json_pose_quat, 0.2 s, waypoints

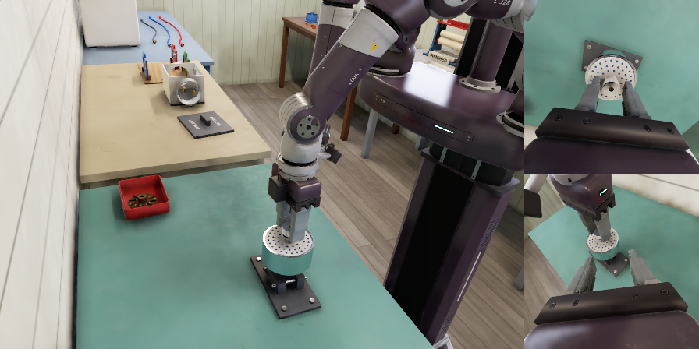R 414 -67 195, 64 51 -57, 63 -78 1, 60. L 488 30 150, -1 1 -100, 10 99 1, 41. Base. Camera 863 479 620, -48 -71 -52, -85 53 6
{"right": {"position": [0.414, -0.067, 0.195], "rotation": [0.150, -0.835, -0.298, -0.438], "gripper": 0.060}, "left": {"position": [0.488, 0.030, 0.150], "rotation": [0.004, -0.051, -0.999, -0.003], "gripper": 0.041}, "base": [0.000, 0.000, 0.000]}

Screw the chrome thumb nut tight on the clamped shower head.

{"right": {"rotation": [0.151, -0.835, -0.298, -0.438]}, "left": {"rotation": [0.001, 0.192, -0.981, -0.001]}}
